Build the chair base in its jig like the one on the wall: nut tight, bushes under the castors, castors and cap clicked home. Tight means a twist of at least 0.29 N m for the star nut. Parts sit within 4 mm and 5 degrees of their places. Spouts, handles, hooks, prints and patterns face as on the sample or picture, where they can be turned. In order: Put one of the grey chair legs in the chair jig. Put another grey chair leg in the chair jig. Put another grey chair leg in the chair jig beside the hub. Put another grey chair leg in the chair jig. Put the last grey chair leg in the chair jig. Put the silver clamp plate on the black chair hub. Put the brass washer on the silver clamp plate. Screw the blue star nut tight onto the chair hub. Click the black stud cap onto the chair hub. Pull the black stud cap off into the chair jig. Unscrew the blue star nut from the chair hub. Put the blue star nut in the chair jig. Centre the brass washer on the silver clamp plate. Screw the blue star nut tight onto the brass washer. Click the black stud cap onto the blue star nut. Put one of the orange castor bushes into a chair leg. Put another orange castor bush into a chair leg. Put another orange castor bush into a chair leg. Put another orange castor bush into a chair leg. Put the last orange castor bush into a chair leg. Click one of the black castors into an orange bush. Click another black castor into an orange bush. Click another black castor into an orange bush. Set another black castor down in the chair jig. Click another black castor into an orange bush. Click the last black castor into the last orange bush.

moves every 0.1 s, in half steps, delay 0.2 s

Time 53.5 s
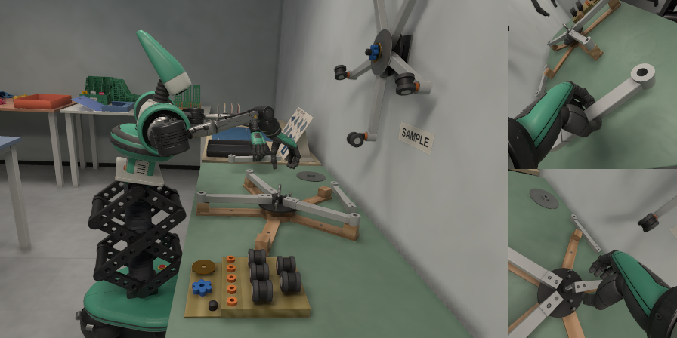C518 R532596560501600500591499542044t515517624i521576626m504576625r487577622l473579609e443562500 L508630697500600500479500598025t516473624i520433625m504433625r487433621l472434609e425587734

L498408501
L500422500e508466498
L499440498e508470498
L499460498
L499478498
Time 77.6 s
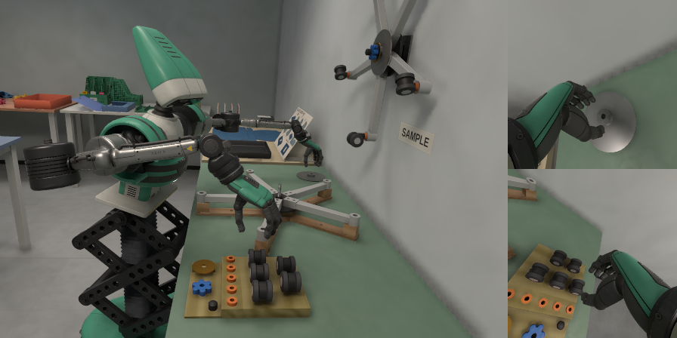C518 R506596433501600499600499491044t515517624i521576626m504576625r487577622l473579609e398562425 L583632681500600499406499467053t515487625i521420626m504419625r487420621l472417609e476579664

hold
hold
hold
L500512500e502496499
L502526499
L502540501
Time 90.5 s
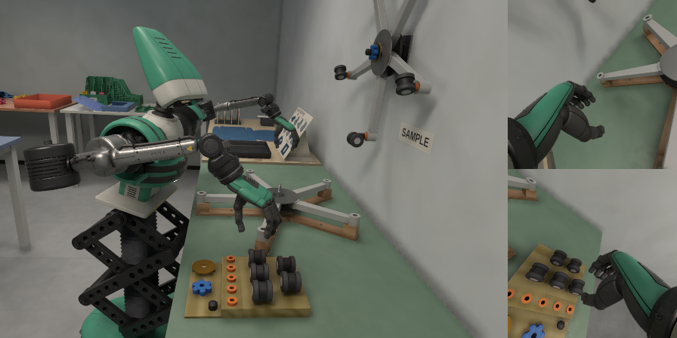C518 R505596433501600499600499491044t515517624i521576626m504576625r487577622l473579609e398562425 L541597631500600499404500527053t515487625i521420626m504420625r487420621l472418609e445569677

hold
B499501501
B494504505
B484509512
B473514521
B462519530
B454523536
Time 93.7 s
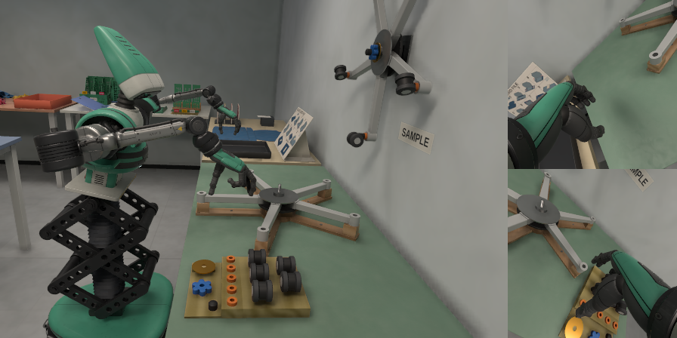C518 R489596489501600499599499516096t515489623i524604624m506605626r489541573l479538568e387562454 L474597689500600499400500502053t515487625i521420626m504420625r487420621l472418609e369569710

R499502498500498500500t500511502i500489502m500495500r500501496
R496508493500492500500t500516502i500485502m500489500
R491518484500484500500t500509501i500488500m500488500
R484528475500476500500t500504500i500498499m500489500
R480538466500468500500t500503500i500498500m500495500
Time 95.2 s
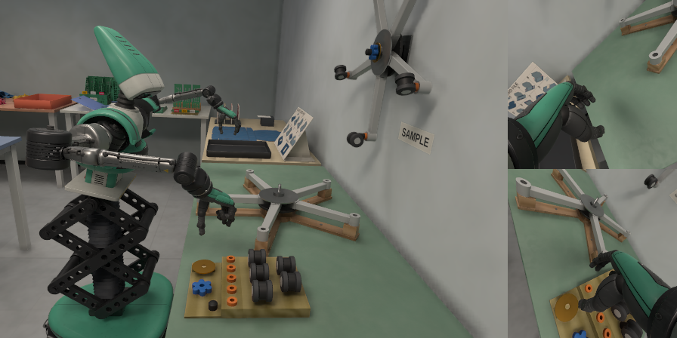C518 R479616472501600500572500570072t515504625i524590626m506591625r490540566l479539560e381562454 L474597689500600499400500502053t515487625i521420626m504420625r487420621l472418609e369569710

R483546470500468500500
R487540477499476502500
R492532486499486502500
R496520493
R499510498
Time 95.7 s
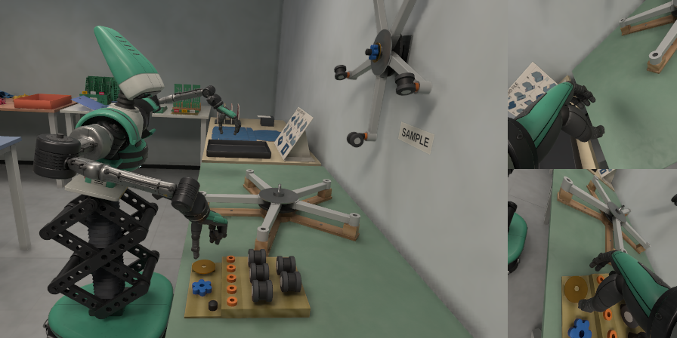C518 R474628463501600500547500588072t515503625i524590626m506591625r490540566l478539560e386566454 L474597689500600499400500502053t515487625i521420626m504420625r487420621l472418609e369569710

hold
R500500500
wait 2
R500512500
R498524501499500498500
R498540501
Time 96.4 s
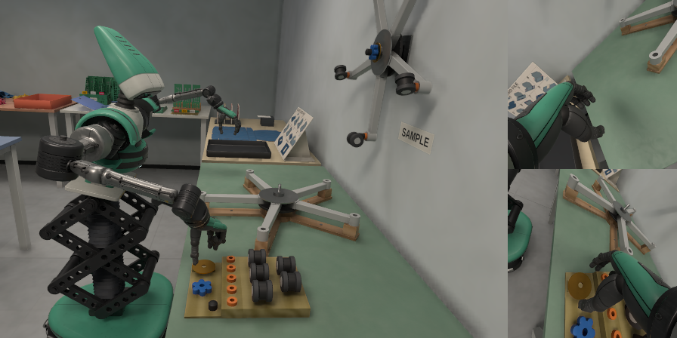C518 R473631462500600499544501590072t515503625i524590626m506591625r490540566l478539560e387567453 L474597689500600499400500502053t515487625i521420626m504420625r487420621l472418609e369569710

R498546501
R501542502
R501528502
hold
hold
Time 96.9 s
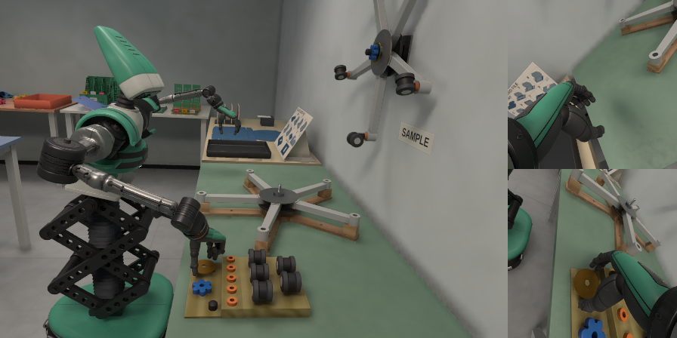C518 R473641462500600499544501590072t515503625i524590626m506591625r490540566l478539560e388568453 L474597689500600499400500502053t515487625i521420626m504420625r487420621l472418609e369569710

R499500498
hold
Rt500502500i500498500m500497500
Rt500507500i500492500m500491500
Rt500501500i500499500m500499500
Rt500505500i500498500m500497500r500500498l500500498
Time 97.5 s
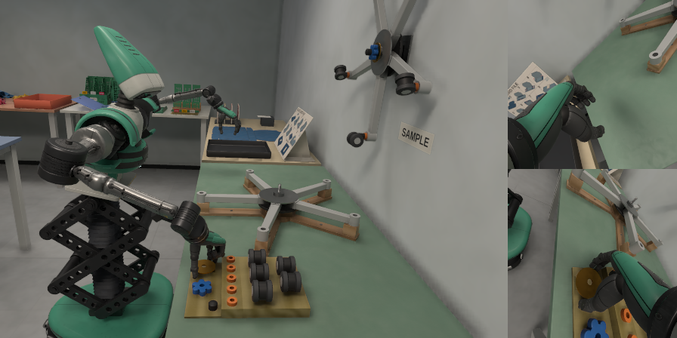C518 R473642462500600499544500590071t515504625i524590626m506591625r490540566l478539560e389568453 L474597689500600499400500502053t515487625i521420626m504420625r487420621l472418609e369569710

Rt500507500i500497500m500497500r500500497l501500497
Rr500500497
Rt500506500i500496500m500496500r500500497l501501497
Rt500506500i500497500m500496500r500500497
Rr500500497l500500498
Rt501507499r500500497l500500498
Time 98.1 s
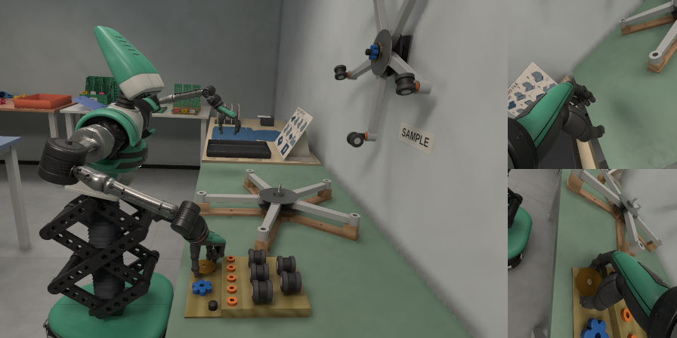C518 R473642462500600499544501590058t515510625i524583626m506584625r490540563l479539557e389568453 L474597689500600499400500502053t515487625i521420626m504420625r487420621l472418609e369569710

R500502500m500496499l500500498
Ri499496499r500501498l500501498
R500498500
R500486500
R501466504t500507500i500497500r499501499
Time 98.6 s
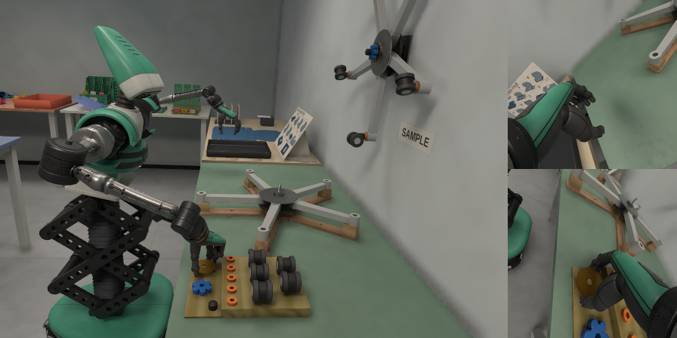C518 R473642462500600499544500590057t515511624i524583625m506584625r490540559l479540553e389568453 L474597689500600499400500502053t515487625i521420626m504420625r487420621l472418609e369569710

R509440518
R519422536
R534424559
R543440577
R552460591t500506499i500495500m500496500
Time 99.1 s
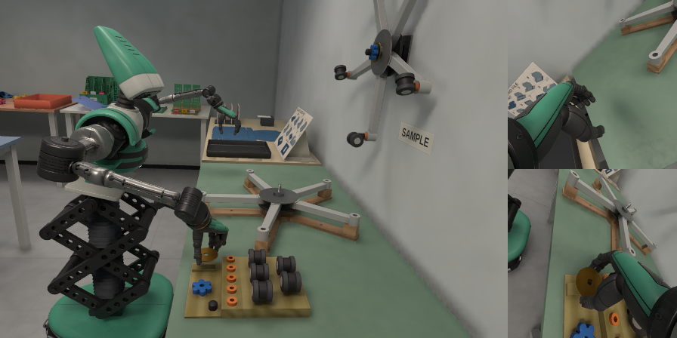C518 R475632465500600499544501590057t515511624i524583625m506583625r490542558l478541552e387567453 L474597689500600499400500502053t515487625i521420626m504420625r487420621l472418609e369569710

R555470594t499505499i500495500m500496500
R555478596t499504500
R553480597t500503500i500497500r500500501l500500501
R554482599t501502500r500500502
R555482596i500498500m500501500r500500503l501499502
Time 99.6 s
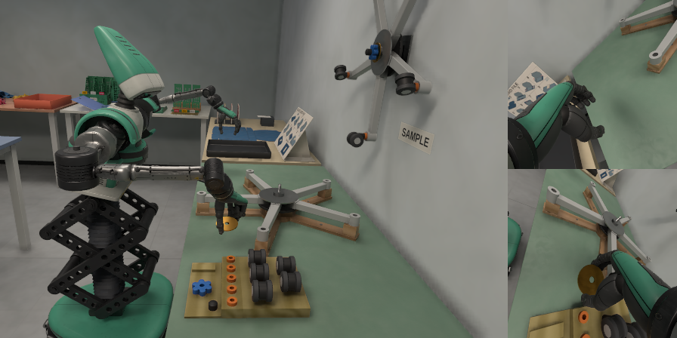C518 R488622487500600499544501590048t514515624i524580625m506577625r490542558l478541552e398574454 L474597689500600500400500502053t515487625i521420626m504420625r487420621l472418609e369569710

R555482596t501502500l501499502e576526532
R555484596t501502500i500499500r500499502l501499502
R556482598t500501500r500499502l500500502
R553484597l500500502
R553482597r500500502
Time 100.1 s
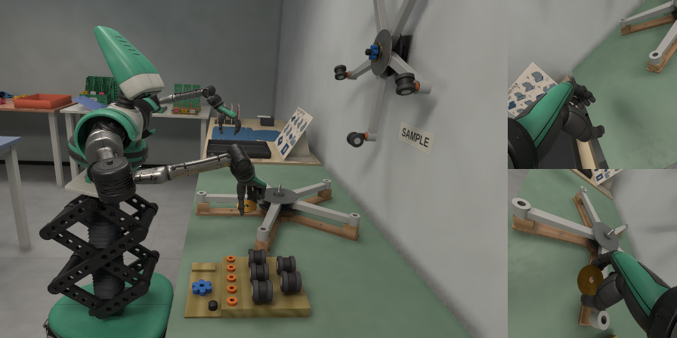C518 R501618509500600499544501590049t515514624i524579625m506578625r490541561l479540555e418582462 L474597689500600500400500502053t515487625i521420626m504420625r487420621l472418609e369569710

R553482597
R555482596
R555482596t501501500l501500501e567490572
R555484596
R553486595m500501501r500500501
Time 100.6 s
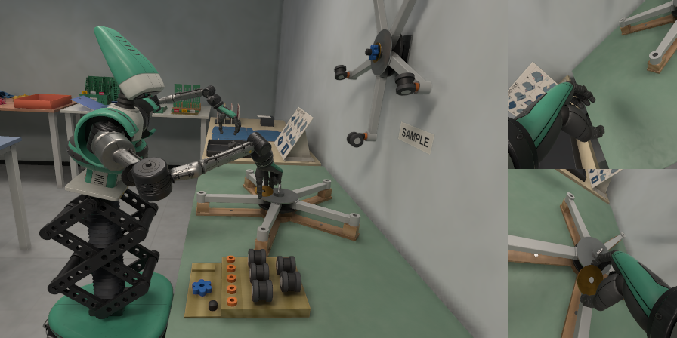C518 R517613536500600500544500590050t515514624i524579625m506578625r490541563l478540557e438585477 L474597689500600500400500502053t515487625i521420626m504420625r487420621l472418609e369569710

R548492584
R539498570
R526508545
R513512523
R506510505
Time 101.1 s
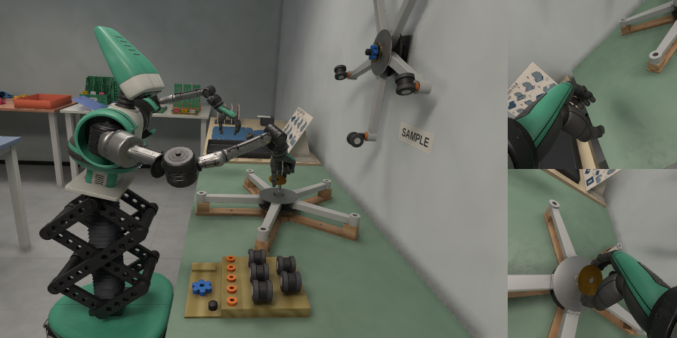C518 R530611559499600500544500590051t515514624i524579625m506579626r490541564l479540558e451582497 L474597689500600499400500502053t515487625i521420626m504420625r487420621l472418609e369569710

hold
hold
hold
hold
R500500500498500499500
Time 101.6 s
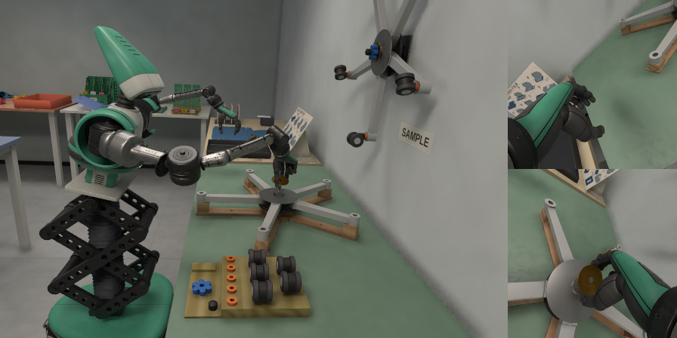C518 R532613562500600500544500590051t515514624i524579625m506579626r490541564l479540558e452582500 L474597689500600499400500502053t515487625i521420626m504420625r487420621l472418609e369569710

R498500501491500498500
R498502501485500498500
R498502501479500498500
R498504499479500498500
R496502501480500497500
R498504499487500500500
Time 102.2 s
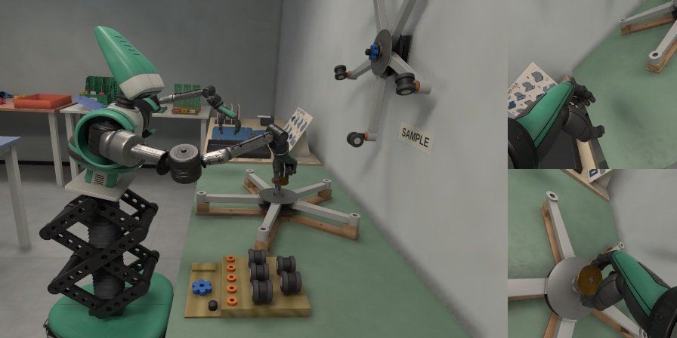C518 R532614561501600491544508589051t515514624i524579625m506579626r490541564l479540558e453581502 L474597689500600499400500502053t515487625i521420626m504420625r487420621l472418609e369569710

R498500501492500500500
R499504498
R498506501
R500508500
R500506500
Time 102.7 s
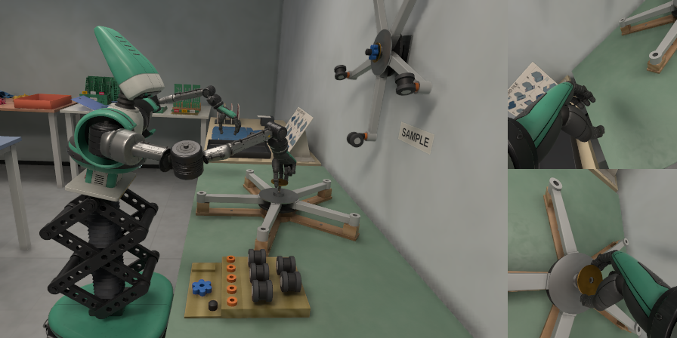C518 R531615561502598480544517588051t515514624i524579625m506579626r490541564l479540558e454579504 L474597689500600499400500502053t515487625i521420626m504420625r487420621l472418609e369569710

hold
hold
hold
R498506501
R500516500
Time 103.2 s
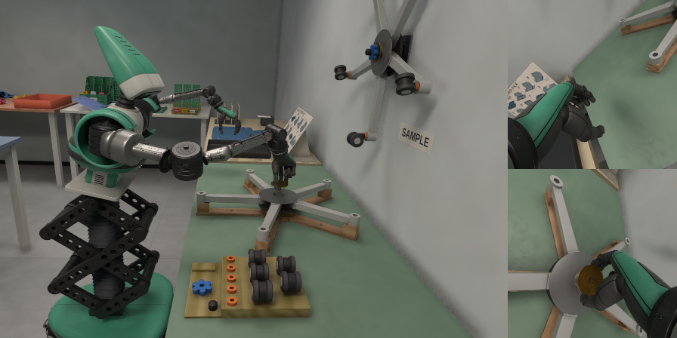C518 R531616561501598480544517588051t515514624i524579625m506579626r490541564l479540558e454580504 L474597689500600499400500502053t515487625i521420626m504420625r487420621l472418609e369569710

R500526500e497506497
R500530500t500502500e496506495
R498526499t500499500i500501500m500501500r500500502l500500502
R496526499
Rr500499502
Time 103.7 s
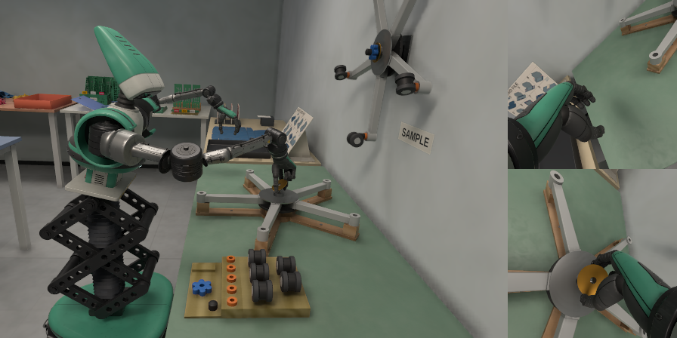C518 R532620561502598480544517588050t515514624i524579625m506579626r490541564l479540558e454581504 L474597689500600499400500502053t515487625i521420626m504420625r487420621l472418609e369569710

R499508498i500502501
Rt500501500
Ri500503501
Rt500499500i500506500m500503500
Rt500492500i500513500m500508500
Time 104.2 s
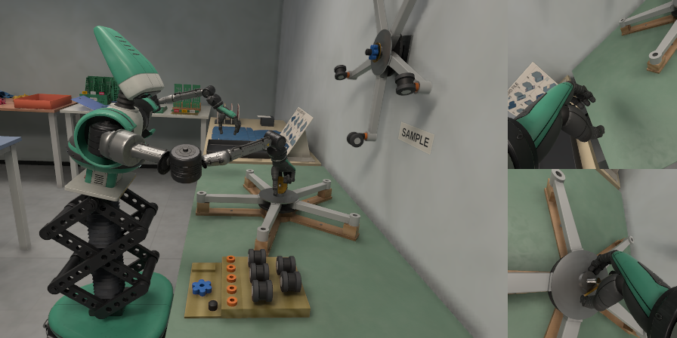C518 R531622561502598481544516588052t515512624i524578625m506580626r490540567l479540560e454582503 L473597689500600499400500502053t515487625i521420626m504420625r487420621l472418609e369569710

Rt500489500i500518500m500510500
Rt500492500i500519499r500500499
Rt500497500i500518498
Ri501515498
hold
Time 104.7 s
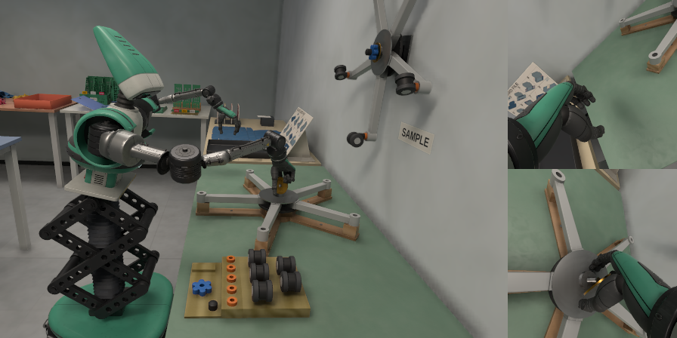C518 R531622561502598481544516588070t515503625i523587626m506590626r490540567l479540560e453582503 L473597689500600499400500502053t515487625i521420626m504420625r487420621l472418609e369569710

hold
R500508500i501507499
R501498502i501505499
R501484502i501503499
R502464501i501500500
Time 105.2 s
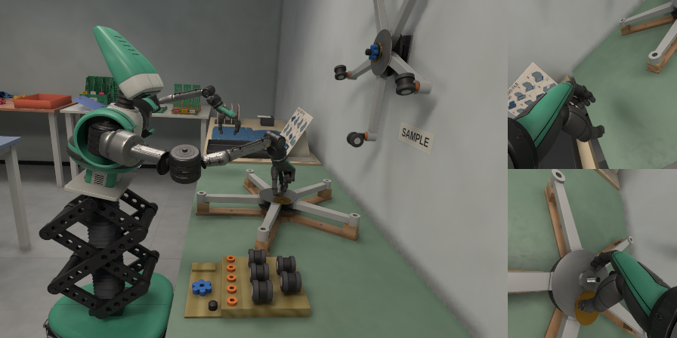C518 R531622561502598482544515588075t515503625i523596625m506590626r490540566l479540560e453582503 L473597689500600499400500502053t515487625i521420626m504420625r487420621l472418609e369569710

R499448498i500493501
R498454499i500492501
R498468499
R500488500
hold
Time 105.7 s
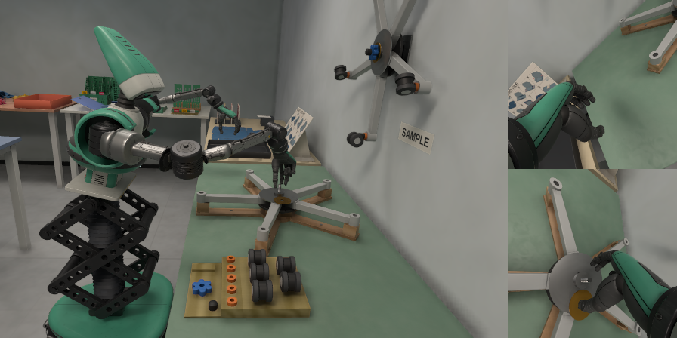C518 R531614561502598480544517588074t515503625i524593625m506590626r490540566l479540560e454578504 L474597689500600499400500502053t515487625i521420626m504420625r487420621l472418609e369569710

hold
R500498500
hold
Rt501499500i499502501m500494499
Rt500494500i496507501m499477491
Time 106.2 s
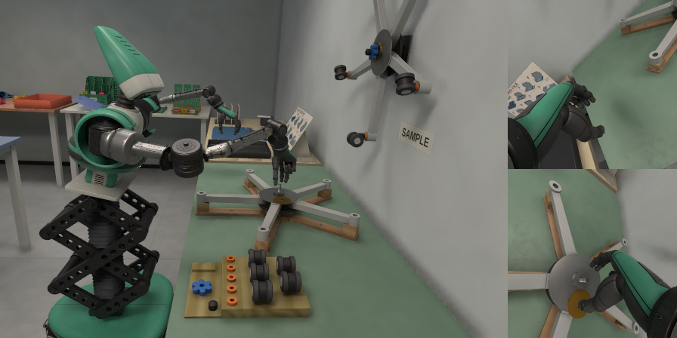C518 R531612561501598480544517588073t515503625i524591625m506590626r490540566l479540560e454578504 L474597689500600499400500502053t515487625i521420626m504420625r487420621l472418609e369569710

Rt500489499i493511499m499458469
Rt500487499i493511498m500463456
Rm501480465
Ri498503499
Rm500498493
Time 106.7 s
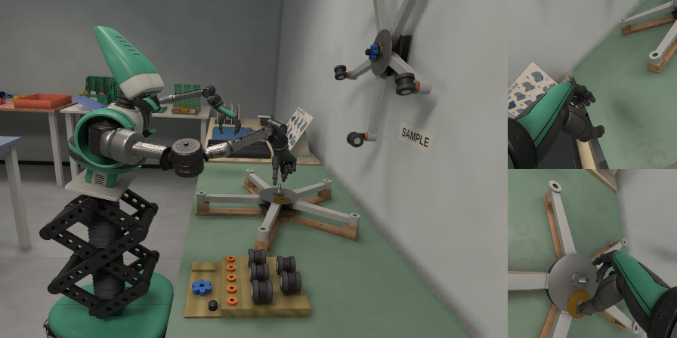C518 R531612561501598480544517588069t515492624i517603625m505549595r490540566l479540560e454577504 L474597689500600499400500502053t515487625i521420626m504420625r487420621l472418609e369569710

Rm500500495
hold
R497492497t500510501i500495501
R495480491500502500500t500516501i500489501
R487472468501506498500t500515501i500489501
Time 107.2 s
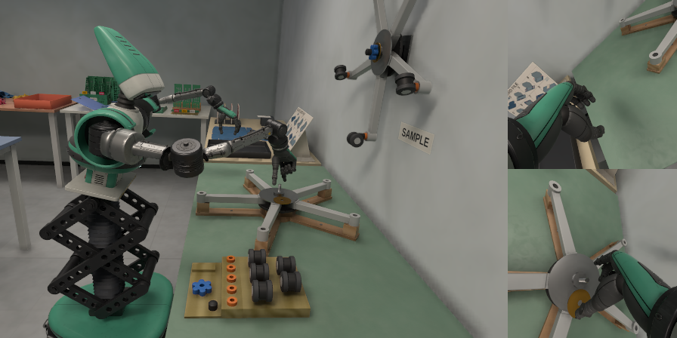C518 R531612561501598480544517588071t515488623i515604624m506544575r490540566l479540560e454577504 L474597689500600499400500502053t515487625i521420626m504420625r487420621l472418609e369569710

R473474435504512499500t500512500i500493499
R460482407504518499500i500492499
R455488396504520499500t500503500i499500500e446504401
R453494397506522498500t500507500i500496500m500500499r500500499l500500499e436502402
R453498397506522500500t500502500m501500500r500501500l500499500
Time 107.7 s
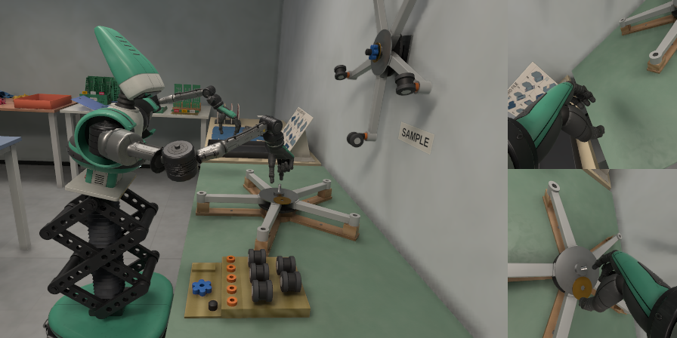C518 R526607550501598482551515585043t515508624i516589626m506544574r490540566l479540560e449578492 L474597689500600499400500502053t515487625i521420626m504420625r487420621l472418609e369569710

R453500397504522501500i500497500
R453500395504522501500t500499500r500500501
R453498395504522499500t500505500i500496500m500500499r500500499l500500499
R453500395506522498500t499500500i500499500m499500500r500499500l501500500
R453500395506522498500t500501500i500499500
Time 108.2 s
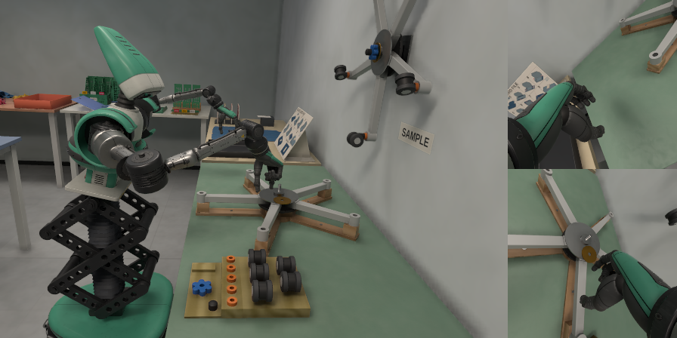C518 R514606524500599486567511574038t515511624i515585626m507544574r490541566l479539560e431578470 L474597689500600499400500502053t515487625i521420626m504420625r487420621l472418609e369569710

R454500395504522501500t500498500i500499500r500500501
R455500396504520501500
R455500396504520499500
R453500395506522498500t500499500
R453500395506522498500
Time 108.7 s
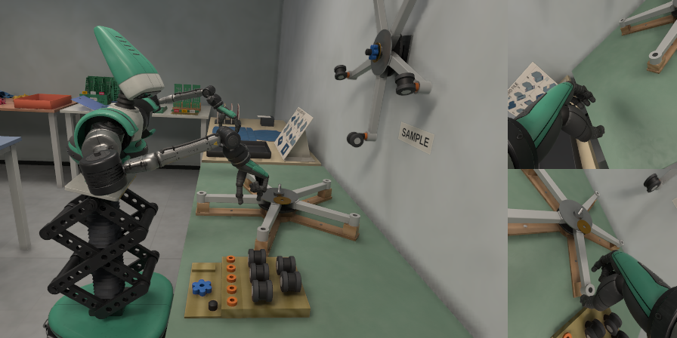C518 R503606500499599489579507561036t515512624i515583626m506544574r490540566l479539560e408575457 L474597689500600499400500502053t515487625i521420626m504420625r487420621l472418609e369569710

R453498397504522499500
R453500397504522499500e427482494
R453502395504522501500e433486499
R454502395506522498500
R455514396504522499500
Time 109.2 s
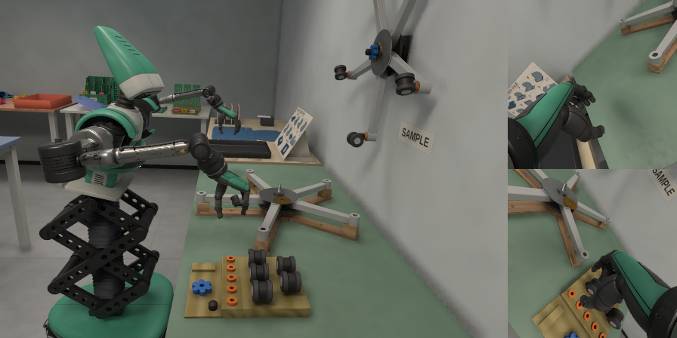C518 R489606471500600494590503544036t515512624i515582626m506544574r490540566l479539560e387568453 L474597689500600499400500502053t515487625i521420626m504420625r487420621l472418609e369569710

R457528402504520499500
R460550414504518499500
R469572430504514499500
R480586452502510499500
R490584474
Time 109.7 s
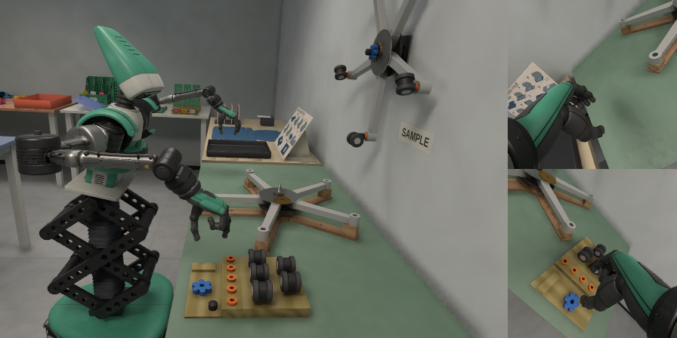C518 R478611446501600499596500527036t515512624i515582626m506544574r490540566l479539560e374565454 L474597689500600499400500502053t515487625i521420626m504420625r487420621l472418609e369569710

R495568491
R498546501
R501524502
hold
R500502500
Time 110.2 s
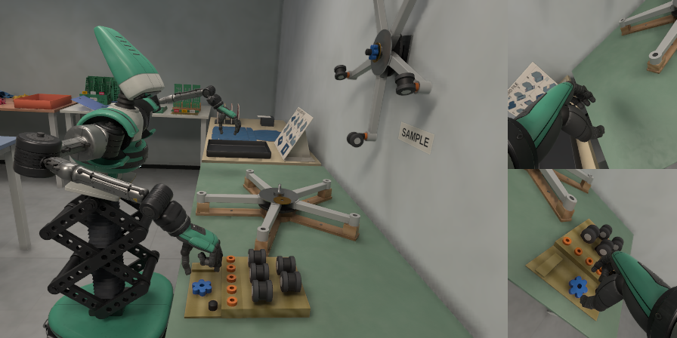C518 R475630439501600500597499522036t515511624i515582626m506544574r490540566l479539560e373566454 L474597689500600499400500502053t515487625i521420626m504420625r487420621l472418609e369569710

hold
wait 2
R500510500500502500500
R498524501
R498542501501502502500
R498548501
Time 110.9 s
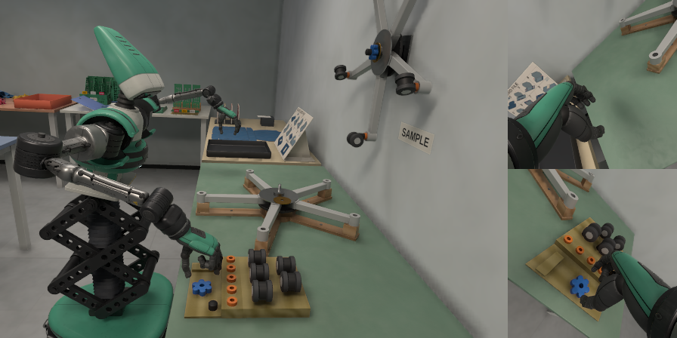C518 R475631439501600499597499522036t515511624i515582626m506544574r490540566l479539560e374566454 L474597689500600499400500502053t515487625i521420626m504420625r487420621l472418609e369569710

R498542501500502500500
R500526500
R500512500
hold
hold
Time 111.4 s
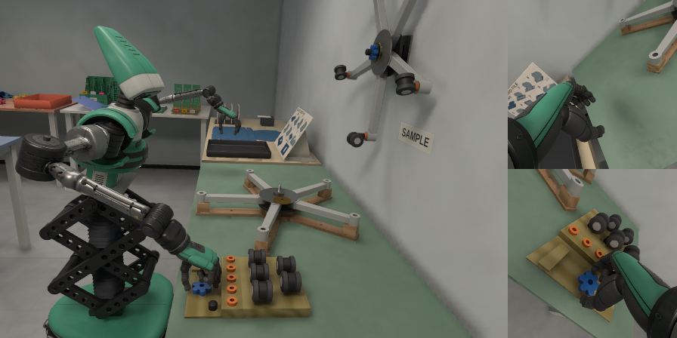C518 R474642439500600500598500521036t515511624i515582626m506544574r490540566l479539560e376567454 L474597689500600499400500502053t515487625i521420626m504420625r487420621l472418609e369569710

hold
hold
R500500500
R500502500
hold
Ri499500499
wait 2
R499500498t500505500i500495500
hold
Ri500495501
Rt500499500i500495501
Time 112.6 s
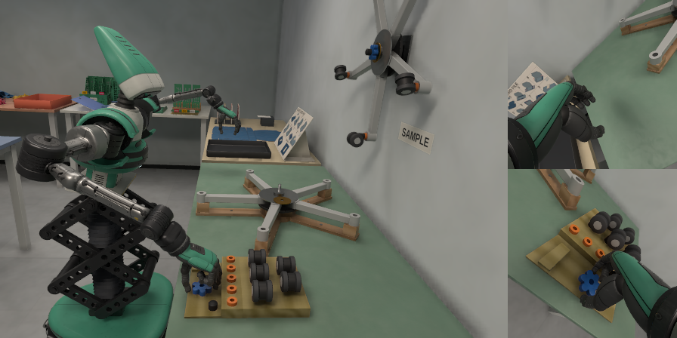C518 R475642439501600500598499521035t515512624i514581625m506544574r490540566l479539560e376567454 L474597689500600499400500502053t515487625i521420626m504420625r487420621l472418609e369569710

Ri500495500
Ri500494500
Ri500494500
Ri500494500
Ri500493500
Ri500492500
Ri501492500
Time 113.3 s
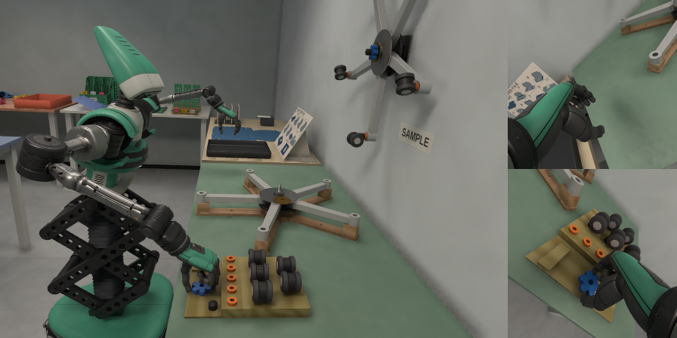C518 R475642439501600500598499521031t515513624i514574626m506544574r490540566l479539560e376567454 L474597689500600499400500502053t515487625i521420626m504420625r487420621l472418609e369569710

Ri501491499
Ri501491499
Rt500504500i500494499
Rt501511499i501491497m500500499r500500498l500501498
Rt501517498i502486496m500500497r500500497l500500497
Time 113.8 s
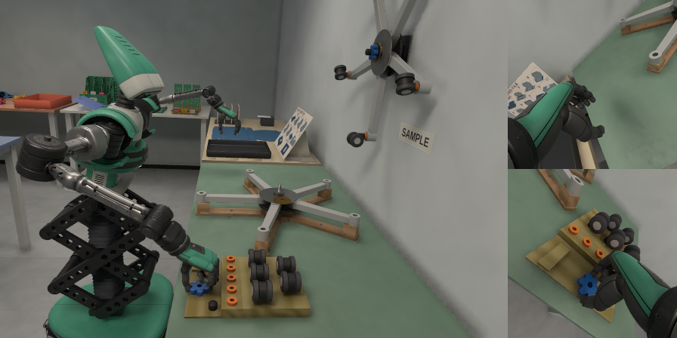C518 R475642439501600500598499521028t515512625i515567626m506544574r490540566l479539560e376567454 L474597689500600499400500502053t515487625i521420626m504420625r487420621l472418609e369569710

Rt501518497i502484495r500500497
Rt501517498m500500497r500500497l501500497
Ri503484495m500500497r500500497
Rm500500497r500500497l501501498
Rm500500497r500500497l500500498
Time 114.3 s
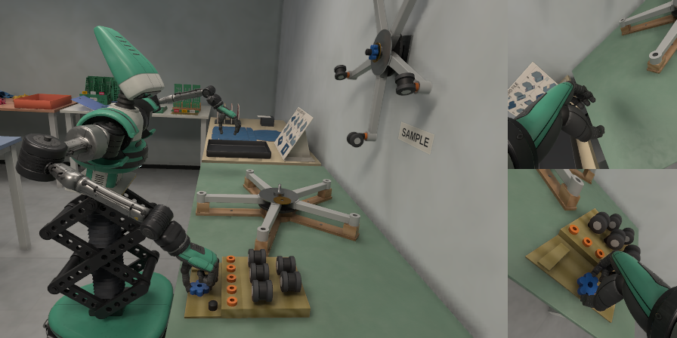C518 R475642439501600500598499521025t515514624i515565626m506544571r490540563l479539557e376567454 L474597689500600499400500502053t515487625i521420626m504420625r487420621l472418609e369569710

hold
R501494502m500500497r500501497l500500498
R501478502
R508456519500496500500m500500497l500501498
R520440546500490500500
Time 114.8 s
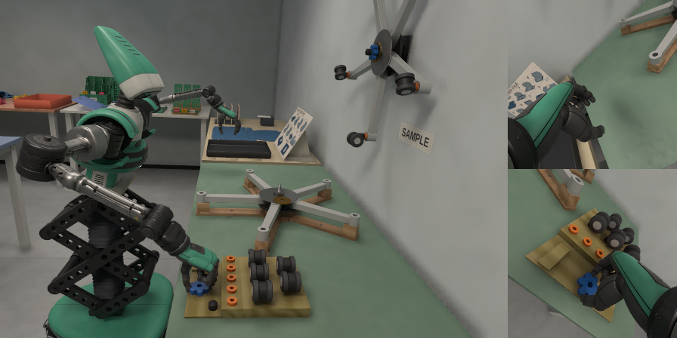C518 R474642439500600500598500521025t515514624i516565626m506544567r491540559l479539553e376567454 L474597689500600499400500502053t515487625i521420626m504420625r487420621l472418609e369569710

R532440574500486500500m500501498r499501499l500501499
R541450590500482500500
R546464599500480500500
R547472603500478500500r500501499l500501499
R547478603500478500500
